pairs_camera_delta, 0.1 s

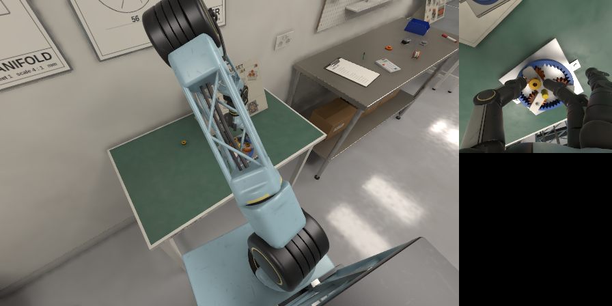R 30 -76 1071, 2 60 80, 100 4 -5, 32, tips 0 -29 176, 30 102 172, 0 26 178, -30 103 172. Camera 869, 0 -61 -79

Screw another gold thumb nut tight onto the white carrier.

position x=-1 y=-1 z=+1 rotation rx=+0.0 ry=-2.4 rz=-3.2 grip=-1 thumb thumb_x=+0 thumb_y=+1 thumb_z=+0 index index_x=+0 index_y=+18 index_z=-12 middle middle_x=+0 middle_y=+0 middle_z=+0 ring ring_x=+0 ring_y=+18 ring_z=-12
